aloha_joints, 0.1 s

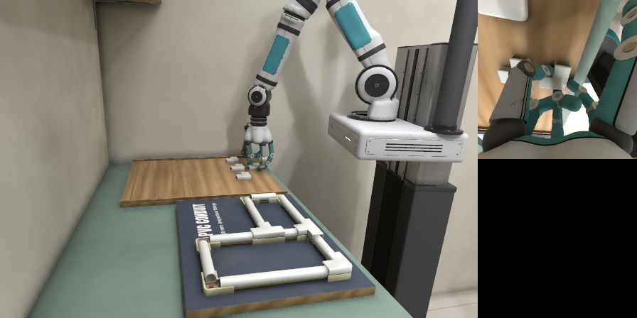R joints 18 24 134 1 22 -167, 410 -109 27, 0 0 -100, -85 53 0, 35, tips 0 -25 147, 111 -36 130, 15 20 147, -15 21 147, 20 6 93. Torso joints 728. Base. Camera 468 1034 387, 1 -96 -28, -100 -1 3
[0.308, 0.423, 2.340, 0.014, 0.378, -2.907, 0.22, 0.000, -0.025, 0.147, 0.111, -0.036, 0.130, 0.015, 0.020, 0.147, -0.015, 0.021, 0.147, 0.020, 0.006, 0.093, 0.728, 0.000, 0.000, 0.000]

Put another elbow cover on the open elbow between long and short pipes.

[0.307, 0.424, 2.340, 0.014, 0.378, -2.907, 0.11, 0.000, -0.022, 0.146, 0.112, -0.037, 0.129, 0.013, 0.017, 0.146, -0.013, 0.017, 0.147, 0.020, 0.006, 0.093, 0.728, 0.000, 0.000, 0.000]
